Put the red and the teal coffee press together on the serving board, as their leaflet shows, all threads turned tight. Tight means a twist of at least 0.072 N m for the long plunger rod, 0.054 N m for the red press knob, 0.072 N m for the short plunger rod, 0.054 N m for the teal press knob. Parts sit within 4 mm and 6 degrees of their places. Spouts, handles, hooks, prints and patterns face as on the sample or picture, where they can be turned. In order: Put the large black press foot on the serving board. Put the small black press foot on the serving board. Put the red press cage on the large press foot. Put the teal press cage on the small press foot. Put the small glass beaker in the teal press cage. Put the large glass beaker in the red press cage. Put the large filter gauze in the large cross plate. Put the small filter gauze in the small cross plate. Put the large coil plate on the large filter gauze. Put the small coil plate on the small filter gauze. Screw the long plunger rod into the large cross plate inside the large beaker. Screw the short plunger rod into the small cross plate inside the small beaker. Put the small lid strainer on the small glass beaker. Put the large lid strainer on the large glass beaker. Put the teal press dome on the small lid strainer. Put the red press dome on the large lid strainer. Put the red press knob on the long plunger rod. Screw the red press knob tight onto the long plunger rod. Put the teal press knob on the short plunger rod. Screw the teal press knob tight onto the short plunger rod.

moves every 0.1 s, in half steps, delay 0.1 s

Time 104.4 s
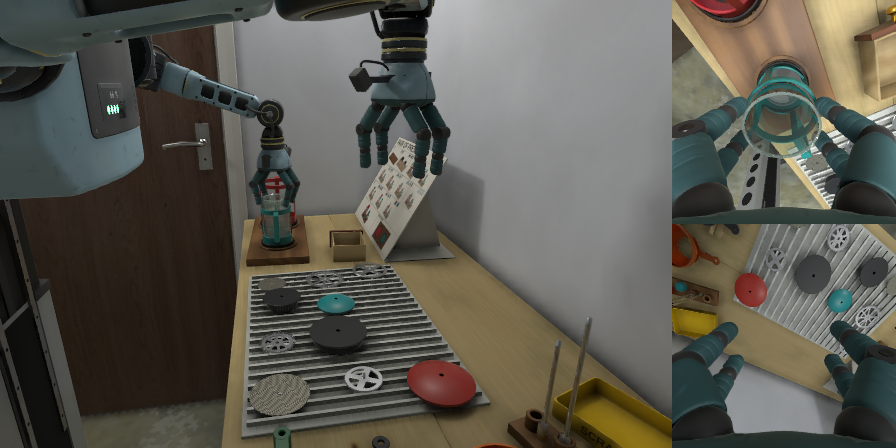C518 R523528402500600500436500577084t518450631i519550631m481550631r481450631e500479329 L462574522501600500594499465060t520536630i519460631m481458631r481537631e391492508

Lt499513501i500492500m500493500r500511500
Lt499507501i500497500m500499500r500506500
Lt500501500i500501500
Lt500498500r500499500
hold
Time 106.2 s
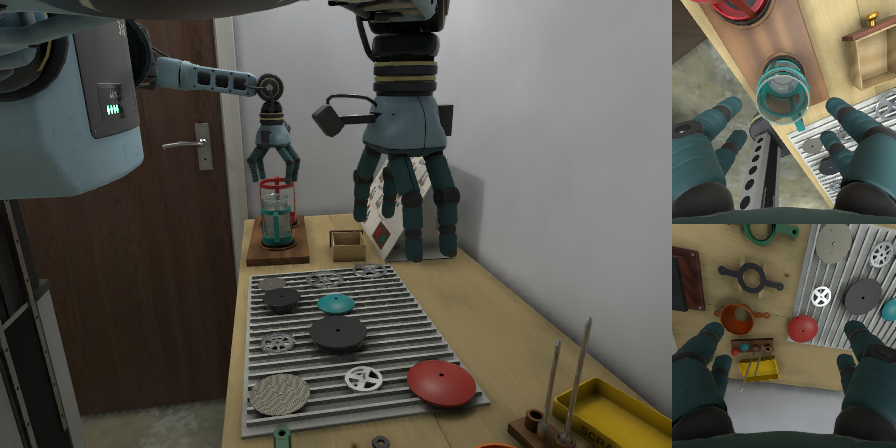C518 R517538355500600501469499595110t518437631i519563631m481563631r481437631e486484284 L462559522500600500594500466076t519546631i519454631m481454631r481546631e388492507

R480526370498540501500
R480526370498540501500
R479526368498540501500
R479526368498540501500
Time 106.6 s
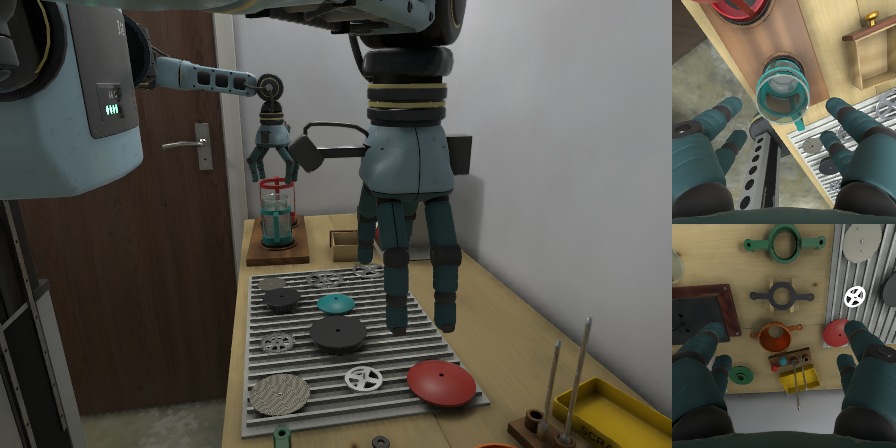C518 R513542332500600500492500600110t518437631i519563631m481563631r481437631e470488269 L462559522500600500594500466076t519546631i519454631m481454631r481546631e388492507

R479526368498540501500
R480526370500538500500
R480526370500538500500
R480524370497538499500
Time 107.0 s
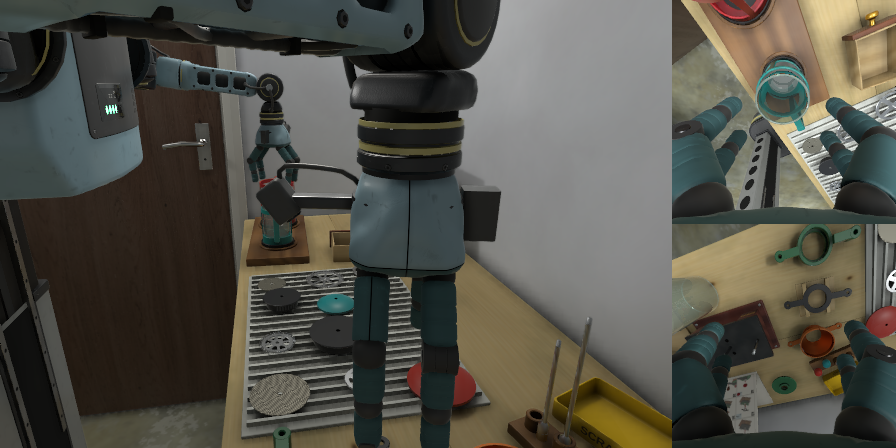C518 R510547310500600501516499599110t518437631i519563631m481563631r481437631e451489260 L462559522500600500594500466076t519546631i519454631m481454631r481546631e388492507

R480524370497536499500e421508488 Le499500498
R480526370498534501500
R480526370498532501500
R478526371498532501500
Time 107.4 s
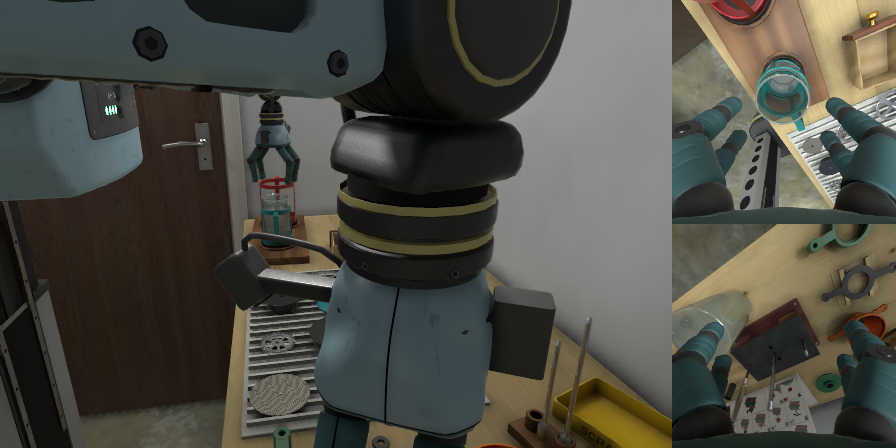C518 R507552287500600501537499593110t518437631i519563631m481563631r481437631e436490258 L462559522500600500594500466076t519546631i519454631m481454631r481546631e388492507

R478524375497528499500
R480522382497524499500e467504502 Le502500499
R484520398497520499500e476508502
R488516418500516500500
